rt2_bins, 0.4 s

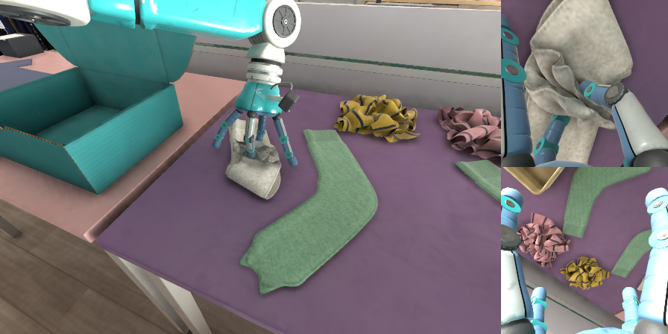R 477 -345 1174, 0 0 -100, 0 100 0, 126, tips 0 -73 123, 72 0 123, 0 72 123, -72 0 123. L 463 153 830, -40 0 -92, -92 -1 40, 5, tips 0 2 122, 81 0 120, 0 -16 120, -76 0 121. Base. Head 22 42. Camera 154 31 1090, 69 28 -67, 37 -93 0

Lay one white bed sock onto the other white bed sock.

0 128 128 128 128 128 128 0 128 128 128 128 128 128 128 128 128 128 128 128 128 128 128 128 128 128 167 128 158 137 138 128 121 128 103 139 116 128 120 128 128 128 128 128
